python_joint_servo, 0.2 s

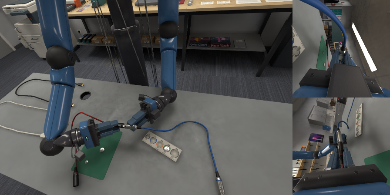R joints 19 28 36 69 -109 125, 499 -153 95, -13 98 -17, 41 -10 -91, 18. L joints -20 6 57 127 -50 -57, 518 -88 99, 53 -84 12, -24 -1 97, 18. Torso joints 802. Base. Camera 814 -36 566, -66 5 -75, 23 96 -14
right.servo_j([0.334, 0.495, 0.622, 1.199, -1.901, 2.178])
right.gripper.move(0.018)
left.servo_j([-0.349, 0.102, 0.997, 2.222, -0.870, -0.989])
left.gripper.move(0.018)
torso.move(0.802)
base.move(0.000, 0.000, 0.000)

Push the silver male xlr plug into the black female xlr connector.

right.servo_j([0.320, 0.494, 0.626, 1.213, -1.890, 2.187])
right.gripper.move(0.000)
left.servo_j([-0.361, 0.106, 0.988, 2.224, -0.877, -0.997])
left.gripper.move(0.000)
